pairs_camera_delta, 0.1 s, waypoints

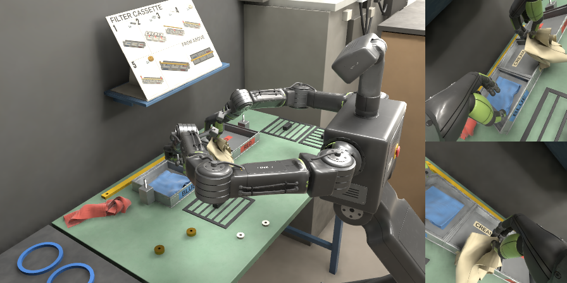R 6 -7 1647, -2 85 53, -80 -33 50, 0, tips 15 46 122, 23 57 125, 5 55 124, -10 43 56, -22 42 51. L -107 88 1491, 2 84 54, 40 49 -77, 39, tips 15 -20 124, 23 -74 125, 6 -74 125, -10 -40 66, -21 -39 60. Base. Camera 915, -5 -88 -48

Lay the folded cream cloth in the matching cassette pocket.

R: position x=-23 y=+7 z=+25 rotation rx=+0.0 ry=-0.7 rz=-0.5 thumb thumb_x=+3 thumb_y=+19 thumb_z=-10 index index_x=-1 index_y=-11 index_z=-4 middle middle_x=+0 middle_y=-11 middle_z=-6 ring ring_x=+0 ring_y=+0 ring_z=+0 little little_x=+0 little_y=+0 little_z=+0 | L: position x=+0 y=+0 z=+0 rotation rx=+0.0 ry=-0.1 rz=+0.2 grip=-1 thumb thumb_x=+0 thumb_y=+0 thumb_z=+0 index index_x=+0 index_y=+0 index_z=+0 middle middle_x=+0 middle_y=+0 middle_z=+0 ring ring_x=+0 ring_y=+0 ring_z=+0 little little_x=+0 little_y=+0 little_z=-1 | base forward=+0 left=+1 turn_left=+0.0
